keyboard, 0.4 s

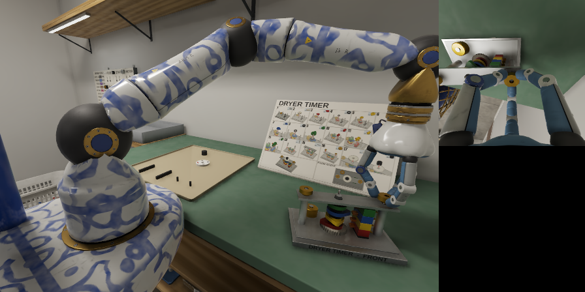R 337 209 360, 0 100 0, 71 0 -71, 21, tips 0 -17 147, 14 8 146, -19 11 147. Base. Camera 320, 0 29 96, 100 0 0

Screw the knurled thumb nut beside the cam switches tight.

> d1 s2 e51 x15 index -1 1 -1 middle 1 -2 -1
